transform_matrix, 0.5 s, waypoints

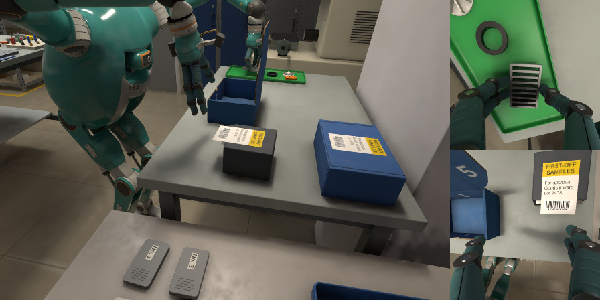R 552 -286 1000, 22 21 -95, 20 -97 -17, 126, tips 0 -75 146, 12 74 147, -12 74 147. L 502 354 896, 2 0 -100, -21 -98 0, 45, tips 0 31 145, 12 -31 147, -12 -32 147. Base. Camera 822 -882 1246, -28 79 -54, 93 35 3
right matrix: 0.955 0.198 0.220 0.552 0.151 -0.965 0.214 -0.286 0.255 -0.171 -0.952 1.000; gripper: 0.126; thumb: 0.000 -0.075 0.146; index: 0.012 0.074 0.147; middle: -0.012 0.074 0.147
left matrix: 0.977 -0.212 0.023 0.502 -0.213 -0.977 -0.001 0.354 0.023 -0.004 -1.000 0.896; gripper: 0.045; thumb: 0.000 0.031 0.145; index: 0.012 -0.031 0.147; middle: -0.012 -0.032 0.147
base: 0.000 0.000 0.000

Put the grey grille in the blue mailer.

right thumb: 0.000 -0.076 0.145
left matrix: 0.989 -0.138 0.055 0.503 -0.139 -0.990 0.005 0.280 0.054 -0.013 -0.998 0.970; gripper: 0.031; thumb: 0.000 0.021 0.143; index: 0.012 -0.022 0.145; middle: -0.012 -0.025 0.145
